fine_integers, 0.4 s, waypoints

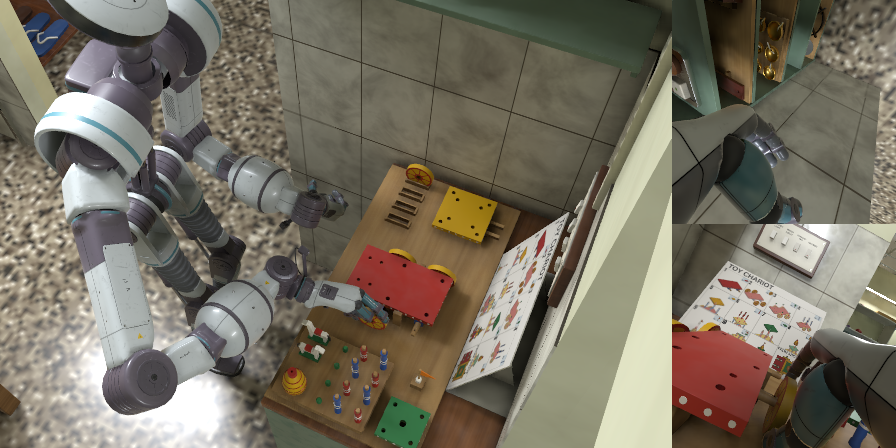R 615 -178 907, 58 5 -81, 81 -12 57, 49, tips 22 10 153, 21 103 155, 9 56 79. L 332 275 711, -44 83 -34, -71 -9 70, 56, tips 22 -19 153, 30 -96 155, 6 -96 154. Base. Camera 834 -949 2585, -19 50 -84, 95 31 -3
61504,-17759,90683,19922,17971,6915,4905,2169,990,15331,2077,10306,15467,853,5566,7895,33201,27540,71143,-14136,20180,17094,5627,2150,-1933,15344,2959,-9571,15486,619,-9629,15448,0,0,0

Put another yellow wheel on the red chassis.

61625,-16778,90680,19920,17971,6914,3371,2289,2793,15227,2264,8532,15363,855,5575,7897,33206,27543,71144,-14135,20181,17095,5622,2164,-1952,15345,2960,-9576,15484,620,-9637,15448,0,3,-1
